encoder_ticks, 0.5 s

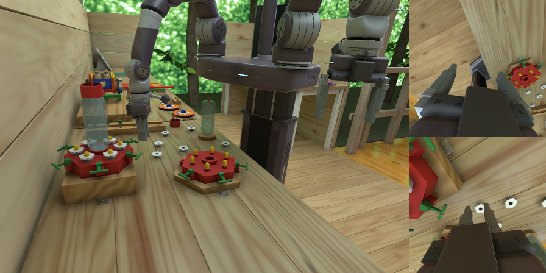R joints -7 29 61 68 5 23 41, 421 -135 87, -3 3 -100, -62 -79 -1, 30. L joints 53 16 12 128 1 23 -19, 236 424 266, 1 0 -100, 57 -82 0, 94. Torso joints 825. Base. Camera 819 589 405, -64 -67 -37, -73 68 4
1966,2382,2747,2816,2103,2309,2513,30,2657,2231,2186,3505,2057,2312,1828,94,825,0,0,2048

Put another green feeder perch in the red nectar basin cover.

2209,2370,2749,2846,2130,2295,2588,30,2656,2230,2186,3506,2056,2312,1829,94,825,0,0,2048
